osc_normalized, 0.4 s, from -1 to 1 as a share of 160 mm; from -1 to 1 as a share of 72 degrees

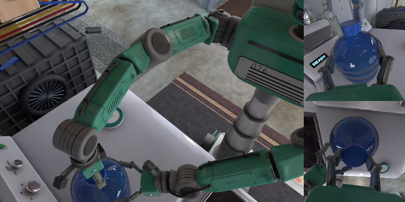R 707 -312 204, 0 0 -100, -29 -96 0, 58. L 675 -259 153, 51 -83 -25, -85 -52 1, 102. Base. Camera 811 -36 872, -50 -36 -79, -58 81 0

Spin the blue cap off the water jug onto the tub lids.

[-0.004, 0.002, 0.024, 0.000, 0.000, 0.005, 0.25, 0.000, 0.000, 0.000, 0.000, 0.000, 0.000, -0.72, 0.000, 0.000, 0.000]
